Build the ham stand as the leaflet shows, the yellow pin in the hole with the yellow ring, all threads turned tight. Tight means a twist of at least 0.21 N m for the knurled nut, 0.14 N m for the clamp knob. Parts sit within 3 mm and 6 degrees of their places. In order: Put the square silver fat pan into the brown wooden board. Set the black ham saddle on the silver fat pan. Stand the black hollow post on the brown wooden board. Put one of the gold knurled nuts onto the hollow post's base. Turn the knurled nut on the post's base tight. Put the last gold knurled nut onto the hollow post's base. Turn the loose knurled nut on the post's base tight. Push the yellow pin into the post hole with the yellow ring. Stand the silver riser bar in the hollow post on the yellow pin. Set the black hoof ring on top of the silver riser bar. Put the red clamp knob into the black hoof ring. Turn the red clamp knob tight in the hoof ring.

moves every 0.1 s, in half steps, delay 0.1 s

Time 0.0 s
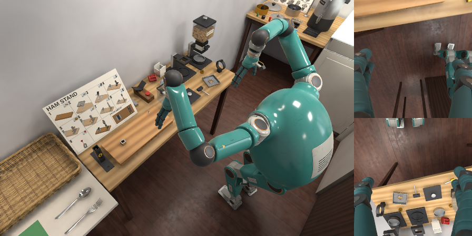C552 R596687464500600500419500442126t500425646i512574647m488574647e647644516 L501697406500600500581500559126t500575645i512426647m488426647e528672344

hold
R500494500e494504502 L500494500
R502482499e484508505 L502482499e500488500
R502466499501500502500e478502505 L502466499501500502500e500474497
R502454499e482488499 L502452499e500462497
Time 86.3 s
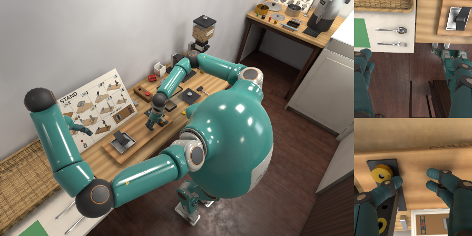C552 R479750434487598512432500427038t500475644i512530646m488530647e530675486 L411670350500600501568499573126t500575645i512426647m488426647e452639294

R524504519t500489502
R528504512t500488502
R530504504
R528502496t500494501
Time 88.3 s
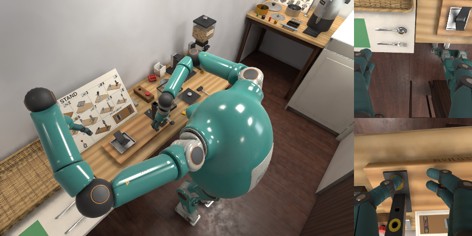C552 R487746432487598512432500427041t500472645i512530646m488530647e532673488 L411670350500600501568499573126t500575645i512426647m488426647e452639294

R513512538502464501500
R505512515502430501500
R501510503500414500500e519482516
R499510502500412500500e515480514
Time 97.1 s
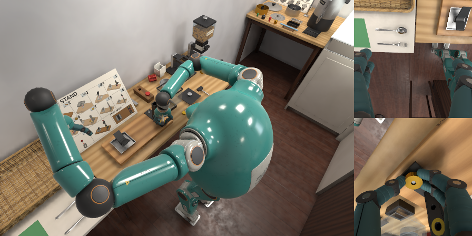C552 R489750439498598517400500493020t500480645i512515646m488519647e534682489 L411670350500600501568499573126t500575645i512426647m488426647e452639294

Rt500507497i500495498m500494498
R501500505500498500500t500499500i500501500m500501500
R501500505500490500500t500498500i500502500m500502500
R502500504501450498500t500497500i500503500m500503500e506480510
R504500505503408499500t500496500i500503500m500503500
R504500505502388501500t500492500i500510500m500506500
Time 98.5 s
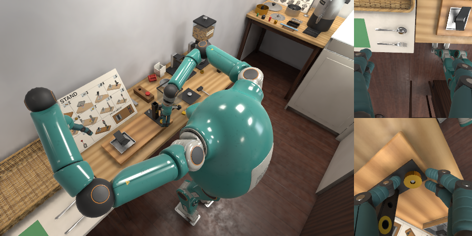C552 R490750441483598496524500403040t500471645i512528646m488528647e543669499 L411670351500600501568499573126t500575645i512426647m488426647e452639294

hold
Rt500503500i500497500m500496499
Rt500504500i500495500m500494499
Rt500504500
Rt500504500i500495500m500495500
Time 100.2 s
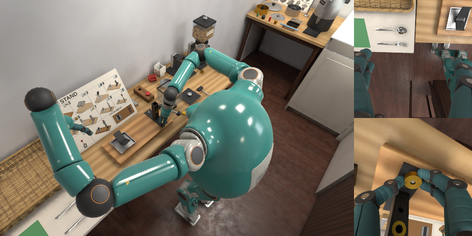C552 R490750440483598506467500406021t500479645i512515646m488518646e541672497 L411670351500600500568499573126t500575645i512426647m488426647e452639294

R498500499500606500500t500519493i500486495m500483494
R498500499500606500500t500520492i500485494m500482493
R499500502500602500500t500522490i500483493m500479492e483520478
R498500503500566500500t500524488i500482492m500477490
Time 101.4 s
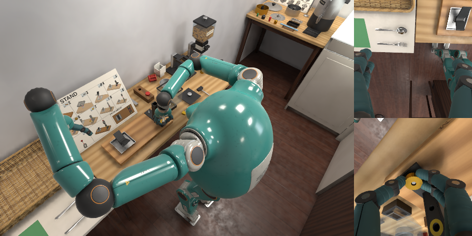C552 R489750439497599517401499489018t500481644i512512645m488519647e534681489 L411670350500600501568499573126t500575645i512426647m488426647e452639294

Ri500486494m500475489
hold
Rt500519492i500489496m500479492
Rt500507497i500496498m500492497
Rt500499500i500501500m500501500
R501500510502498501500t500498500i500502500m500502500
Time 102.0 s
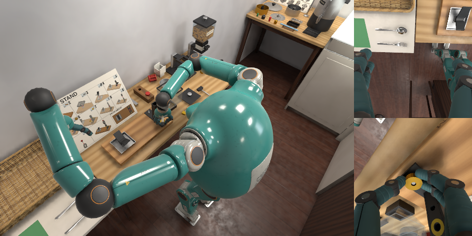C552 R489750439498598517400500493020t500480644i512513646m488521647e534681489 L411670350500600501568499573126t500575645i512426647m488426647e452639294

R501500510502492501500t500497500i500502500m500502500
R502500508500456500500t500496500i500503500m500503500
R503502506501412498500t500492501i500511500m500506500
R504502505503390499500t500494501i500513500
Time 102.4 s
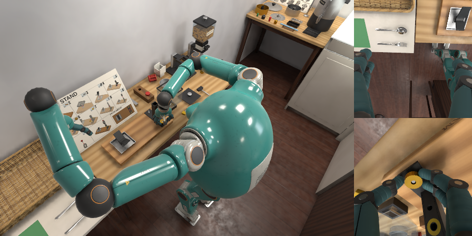C552 R489750440494598517405499470028t500476645i512518646m488523647e535680490 L411670351500600501568499573126t500575645i512426647m488426647e452639294

R502500504500384500500t500497501i500512500e522464527
R501500503500382500500i500504500
R501498503500390500500
R502500501500428500500i500498501
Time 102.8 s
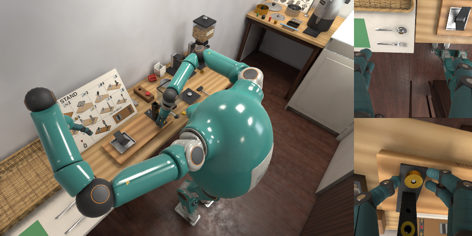C552 R490750440483598507460500408040t500471646i512529646m488528647e539674495 L411670351500600501568499573126t500575645i512426647m488426647e452639294

R500500500500472500500
Ri500499500
hold
R500498500500500500500t500504500i500496500m500495500
R499498502500490500500t500505500i500495500m500494500
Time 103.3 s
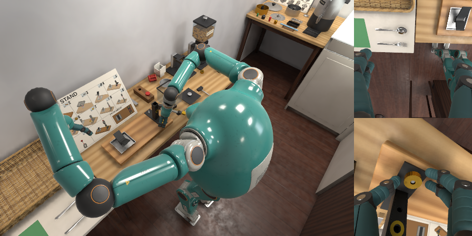C552 R490750440482598503482500402039t500471646i512528647m488528647e541672497 L411670350500600500568499573126t500575645i512426647m488426647e452639294

R499498502500482500500t500506500i500495500m500494500
R499500502501486498500t500506500i500494500m500494500
Rt500505500i500495500m500494500
R501500498500500500500t500501500i500495500m500494500
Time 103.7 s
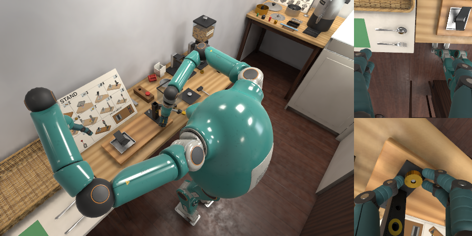C552 R490750441483598502490500400027t500478646i512522647m488521647e542671497 L411670351500600500568499573126t500575645i512426647m488426647e452639294

Ri500494500m500499500
R500500500498502499500i500497500m500499499
Rt500512496i500494498m500491497
R500500500500502500500t500521492i500488495m500484494
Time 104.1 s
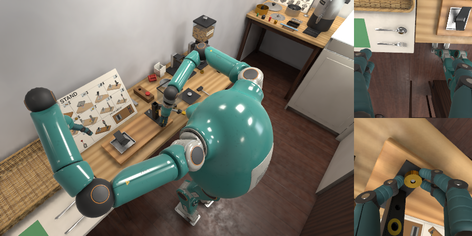C552 R490750440483599502490500401024t500477646i512518647m488519647e542671497 L411670350500600500568499573126t500575645i512426647m488426647e452639294

R500500500502506501500t500522491i500486494m500482494
R499500497500530500500i500486494m500483493
R499500497500558500500
R499500497500574500500
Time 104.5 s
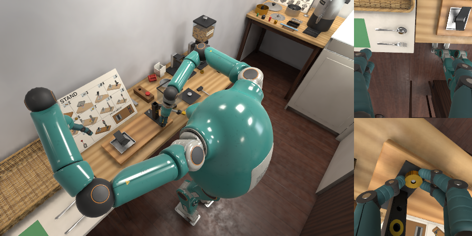C552 R490750440483599504480500402020t500480645i512517646m488518647e541672497 L411670351500600500568499573126t500575645i512426647m488426647e452639294

R499500497500580500500t500523490i500485494m500481493e482514483
R498500499500582500500t500526488i500484493m500479492
R498500499500580500500t500528486i500482492m500477490
R498500499500552500500
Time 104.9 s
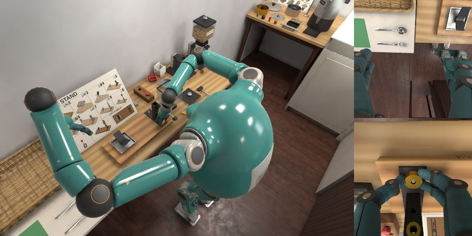C552 R490750440488598512430501429020t500480645i512516646m488518647e537675493 L411669350500600501568499573126t500575645i512426647m488426647e453639294

R499498502500520500500i500483493
R499498502
hold
R499500502500506500500
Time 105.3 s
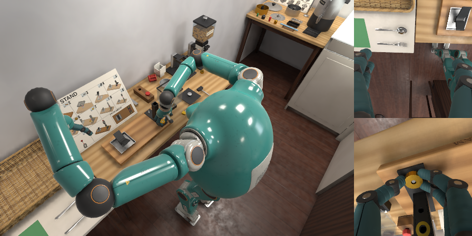C552 R490750440491598515416501446019t500481645i512515645m488518647e536677492 L411670350500600500568499573126t500575645i512426647m488426647e453639294

R499500502500524500500
R497498501500542500500
R499498502500534500500
Ri500485494m500475489
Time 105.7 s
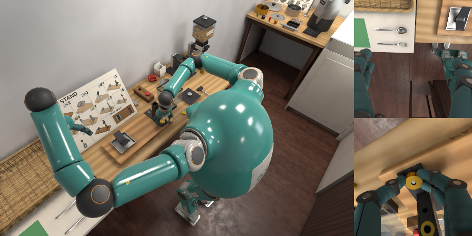C552 R490750439494599516407501462018t500481645i512514645m488519647e535679491 L411670350500600501568499573126t500575645i512426647m488426647e453639294

R497500505502504501500
hold
Rt500522491i500489496m500478492
Rt500508497i500496499m500491498
R499498506500500500500t500499500i500501500m500501500
Rt500498500i500502500m500502500
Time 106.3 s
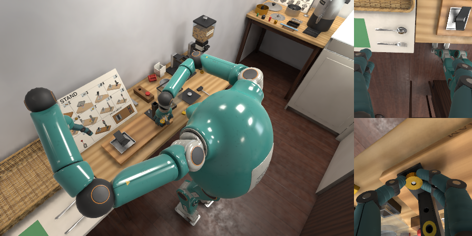C552 R490750439494598516406500465019t500481645i512514645m488520647e535679490 L411670350500600501568499573126t500575645i512426647m488426647e453639294

R499500506t500498500i500503500m500503500
R498500503500498500500t500497500i500503500m500503500
R500496504t500490500i500513500m500509499
R503468502500496500500t500489500i500515500
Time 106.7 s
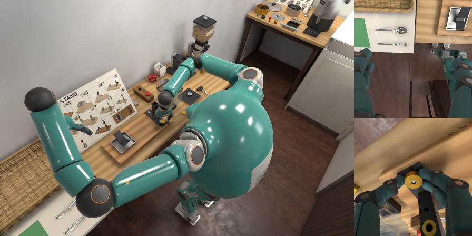C552 R489750440494599516407500465026t500477645i512518646m488523648e535679490 L411670351500600501568499573126t500575645i512426647m488426647e453639294

R511436504500494500500t500494500m500505499
R543438525500490500500i500504501m500502500
R580462549500488500500e571462560
R598486571500486500500e598472571
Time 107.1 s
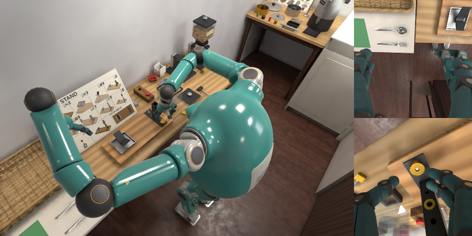C552 R493740442493598516408500460045t500468645i512531646m488530647e539673495 L411670350500600501568499573126t500575645i512426647m488426647e453639294

R598496583500486500500i500499500e616478568
R595504583499488497500e629482557
R592500584501488498500e640474545
R593502587501488498500e649470531
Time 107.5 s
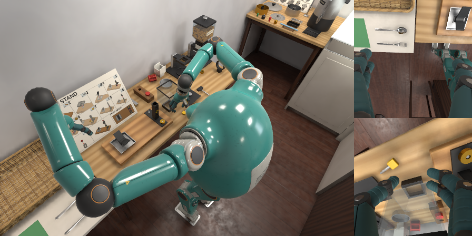C552 R514738459491599514413500451045t500468645i512530647m488530647e564667509 L411670351500600501568499573126t500575645i512426647m488426647e452639294

R591504590501486498500e654466518
R579502599500484500500e653458499
R568502605500484500500
R553502615500484500500
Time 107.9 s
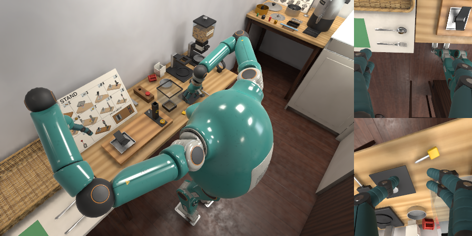C552 R535739481490599513419500441045t500468645i512530647m488530647e605657512 L411670351500600500568499573126t500575645i512426647m488426647e452639294

R540502618501484498500
R529502624503484499500
R527502625502486501500
R528500626502486501500
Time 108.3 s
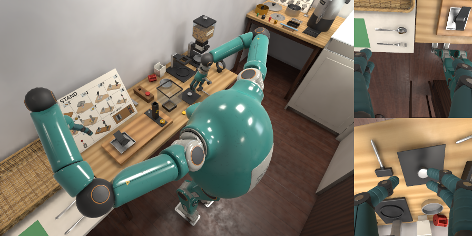C552 R543739504489599512426500433045t500468645i512530647m488530647e618653508 L411670350500600501568499573126t500575645i512426647m488426647e452639294

R530500622502486501500
R532500623503486499500
R532502623501488498500
R533502621500488500500e490506506
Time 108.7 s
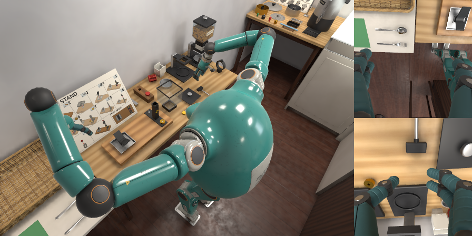C552 R550740531487599511433500426045t500468645i512530647m488530647e623652505 L411670350500600501568499573126t500575645i512426647m488426647e452639294

R534504620502486501500e480512511
R531512613504486500500e473520514
R529528601503488499500
R519540567502492501500
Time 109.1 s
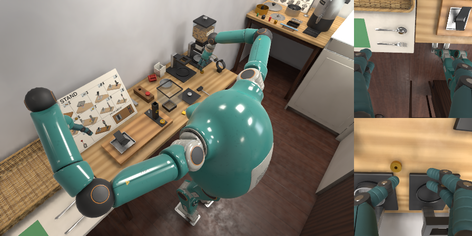C552 R557741557486599510440500420045t500468645i512530647m488530647e619655508 L411670351500600500568499573126t500575645i512426647m488426647e452639294

R510546531502496501500
R504532509503498499500
hold
hold
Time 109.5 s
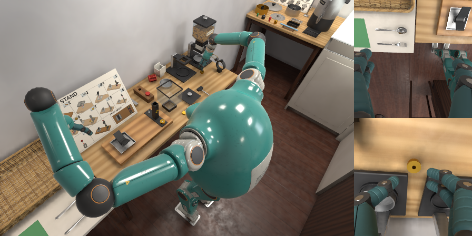C552 R560749566486598509443500417045t500468645i512530647m488530647e614661510 L411670351500600500568499573126t500575645i512426647m488426647e452640294

hold
R498474499500502500500t500503500i500497500m500497500
R499452497500510500500
R503464495498538499500t500509498i500493499m500493499
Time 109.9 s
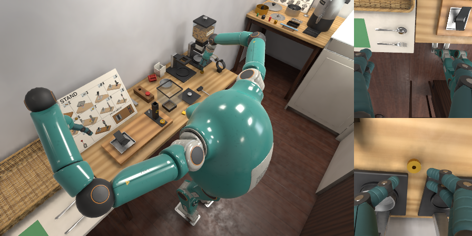C552 R560746566486598510442500418042t500470645i512529647m488529647e616658509 L411670351500600500568499573126t500575645i512426647m488426647e452640294

R505496491497568498500t500503499i500498499m500497499
R500530496498580499500t500499500i500500501m500501500
R495552501500576500500t500497501i500502500m500502500e473516510
R495554501502554501500e473516510
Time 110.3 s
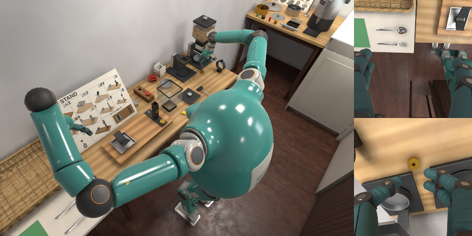C552 R560745565492599514414500449035t500474645i512526646m488525646e615658509 L411670350500600501568499573126t500575645i512426647m488426647e452639294

R497540501502528501500
R501522498
R501506498500502500500
R500500500
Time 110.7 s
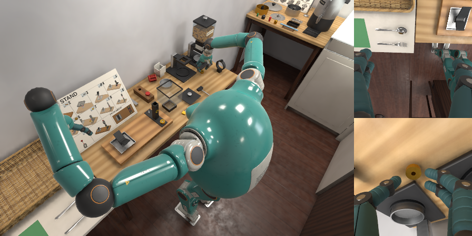C552 R560754565496598517404500472038t500472645i512527646m488527646e611661511 L411670351500600500568499573126t500575645i512426647m488426647e452640294

hold
R500504500
R497516501499500502500
R497528501
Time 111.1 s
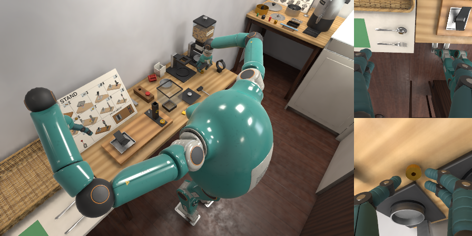C552 R560755565495598517404500473038t500472645i512527646m488527646e611661511 L411670351500600501568499573126t500575645i512426647m488426647e452640294

R497528501
R500520500
R500512500
hold
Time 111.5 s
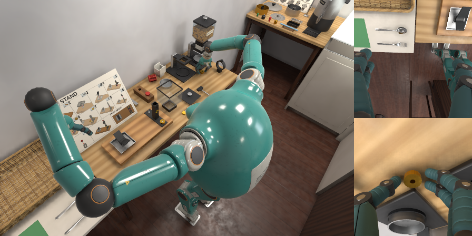C552 R559760565495599516404500473038t500472645i512527646m488527646e610664511 L411670351500600500568499573126t500575645i512426647m488426647e452640294

Ri500500501
hold
Rt500504500i500497501m500497500
Ri500496500m500496500
Rt500505500i500495500
Rt500504500i500495500m500496500
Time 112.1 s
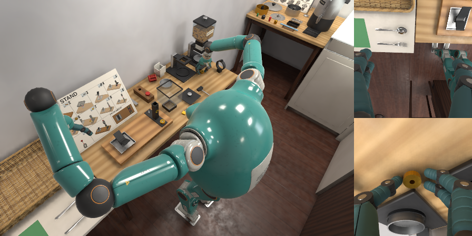C552 R559760565495599516404499473034t500475645i512525647m488525646e609665511 L411670350500600501568499573126t500575645i512426647m488426647e452640294

Rt500504500i500495500m500496500
Rt500505500i500495500m500496500
Rt500505500i500495500m500496500
Rt500499500i500495500m500496500
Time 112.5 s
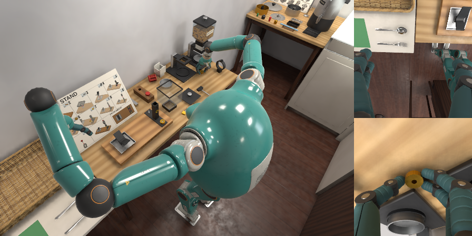C552 R559760565494599516404499473024t500480646i512521647m488520646e609665511 L411670350500600500568499573126t500575645i512426647m488426647e452640294

Rt500504498i500497499m500498499
Rt500512495i500492497m500492497
Rt500521491i500487495m500487495
Rt500521491i500485495m500485495
Ri500484495
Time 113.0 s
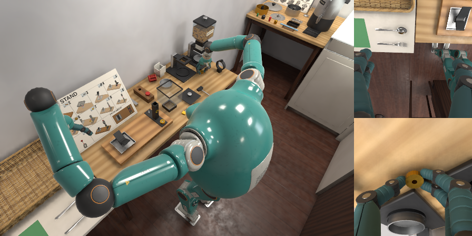C552 R559760565495599516404499473021t500482644i512520646m488519646e609665511 L411670351500600500568499573126t500575645i512426647m488426647e452640294

Rt500519492
Rm500484494
Ri500484494
hold
R501496498500502500500
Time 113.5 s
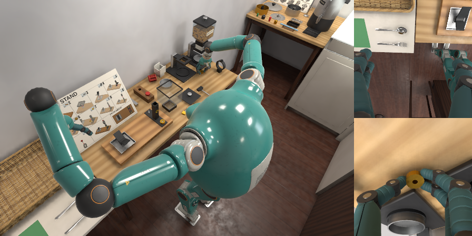C552 R559760565495599516404499473020t500483644i512520646m488519646e609665511 L411670351500600501568499573126t500575645i512426647m488426647e452640294

R499470490500508500500
R488444477499514502500t500516493i500486495m500486495
R466454443496520502500t500512496i500489497m500489497
R445480412495526501500t500514495i500488496m500488496
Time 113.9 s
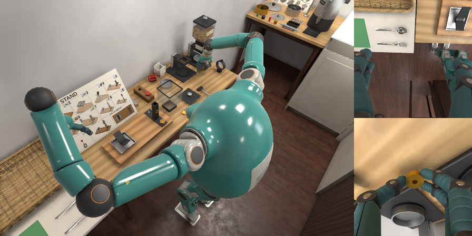C552 R558753561495599516402499480020t500482644i512519646m488519646e612661511 L411669351500600501568499573126t500575645i512426647m488426647e452640294

R433498401496528500500t500517493i500486495m500486495e479488504
R426506405496528500500t500519491i500485494m500485494
R411504427495532501500
R395498450495536501500t500519492
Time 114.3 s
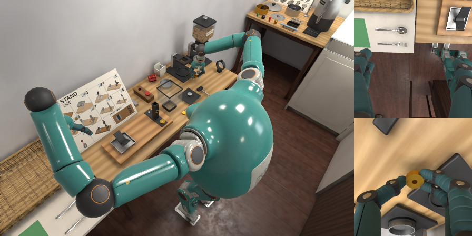C552 R543753541498599514400498501020t500482645i512519646m488519646e608659511 L411670350500600501568499573126t500575645i512426647m488426647e453639294

R385488486495542501500t500513495i500489496m500489496
R384484516495546501500i500490497m500490497
R395480541495548501500i500489496m500489496e386518496
R408476555496552500500t500517493i500486495m500486495
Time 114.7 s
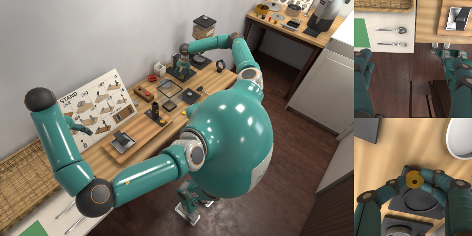C552 R516749541502600510407498537020t500482645i512519646m488519646e581665513 L411670351500600500568500573126t500575645i512426647m488426647e452639294

R413468526496558500500t500519492i500484495m500485495
R410464480496564500500
R417466440498560499500
R426474413499548497500i500485494m500485494e441484477
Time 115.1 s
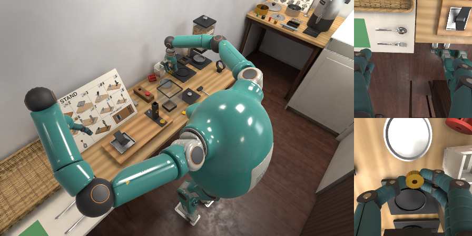C552 R499743541505600505429500570020t500482645i512519646m488519646e564667509 L411670351500600500568500573126t500575645i512426647m488426647e452639294

R433482401499540497500e449484477
R435486397499538497500e448490474
R437490398499538497500e445496470
R438492396499538497500e441498466
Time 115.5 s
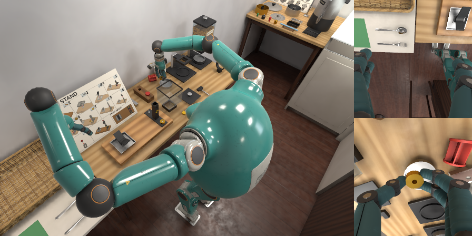C552 R484739519509600503454501589020t500482645i512519646m488519646e552664504 L411670351500600500568500573126t500575645i512426647m488426647e452639294

R442492394499540497500e442498461
R447492393499542497500e444498460
R456494386500542496500e449498461
R465494385500542496500e455496462
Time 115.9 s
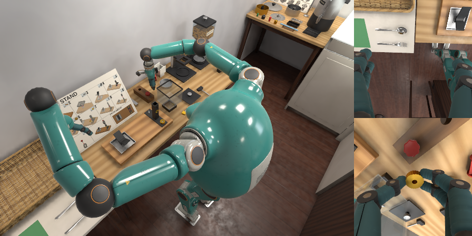C552 R472738496512599500482502598020t500482645i512519646m488519646e539663496 L411670351500600500568499573126t500575645i512426647m488426647e453639294

R479492381500542496500t500515494i500488496m500488496
R493492382500540496500t500514494i500489496m500489496
R504506386500538496500t500516494i500487496m500487496
R510518399500538496500t500518492i500486495m500486495
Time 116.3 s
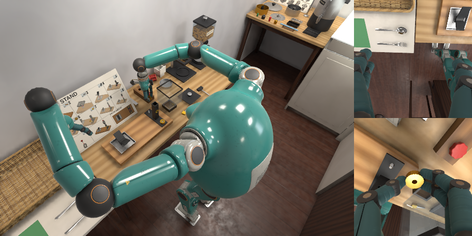C552 R468736470515599497512501599020t500482645i512519646m488519646e531662489 L411670350500600500568499573126t500575645i512426647m488426647e453639294

R511532434500530496500
R506542471499518497500t500513495i500490496m500490496
R502532492e494512494
R503514499500502500500
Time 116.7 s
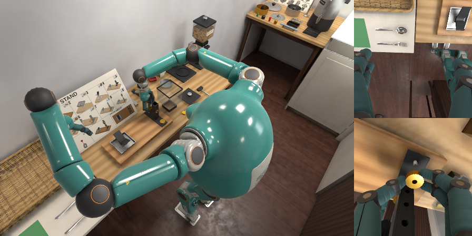C552 R470744458516599495530500595020t500482645i512519646m488519646e528666485 L411670351500600500568499573126t500575645i512426647m488426647e453639294

hold
hold
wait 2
R499500502
hold
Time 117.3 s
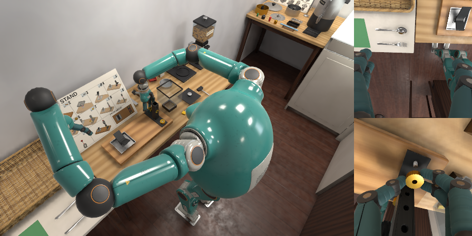C552 R470744458516599495531500595021t500482645i512519646m488519646e528666485 L411670351500600500568499573126t500575645i512426647m488426647e453639294

hold
R490506506503500499500
R482510510504500500500
R487508506
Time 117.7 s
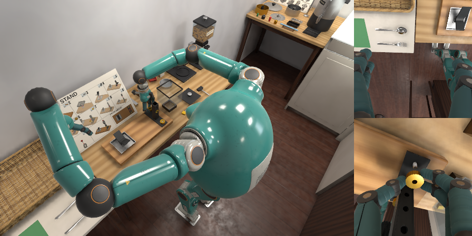C552 R469745459516599496531499595021t500482645i512519646m488519646e527666484 L411670351500600500568499573126t500575645i512426647m488426647e453639294

hold
R499500502
hold
hold
